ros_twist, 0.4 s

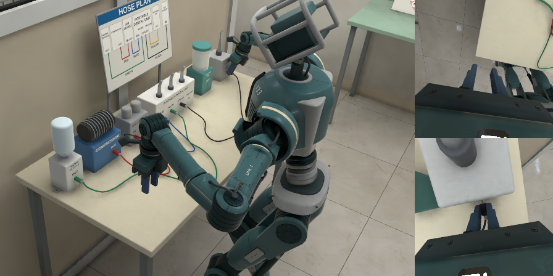R 429 -698 850, 33 -7 -94, -19 -98 1, 14. L 316 402 1025, 4 -2 -100, -19 -98 1, 31. Base. Camera -160 1399 1977, 25 -78 -57, -93 -36 8

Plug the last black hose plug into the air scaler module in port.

right_twist: {linear: {x: 0.029, y: -0.005, z: 0.000}, angular: {x: 0.00, y: 0.00, z: 0.00}}
right_gripper: {position: 0.000}
left_twist: {linear: {x: 0.000, y: 0.000, z: 0.000}, angular: {x: 0.00, y: 0.00, z: 0.00}}
left_gripper: {position: 0.031}
cmd_vel: {linear: {x: 0.000, y: 0.000}, angular: {z: 0.000}}
